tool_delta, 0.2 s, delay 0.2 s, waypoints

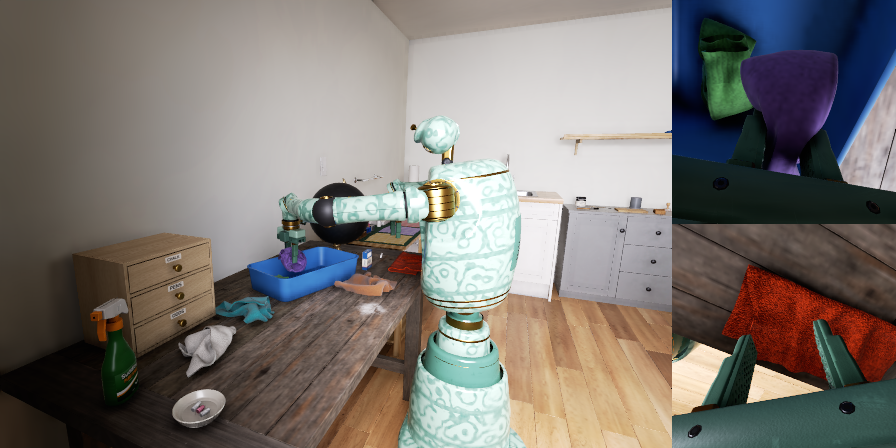R 274 376 1660, 1 100 0, -25 0 97, 50. L -169 405 1359, -1 100 3, 75 2 -66, 24. Base. Camera 539, 0 19 98, 100 0 0

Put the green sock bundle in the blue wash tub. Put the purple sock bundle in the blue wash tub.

R501501500 L497493505501500504499 B500500500
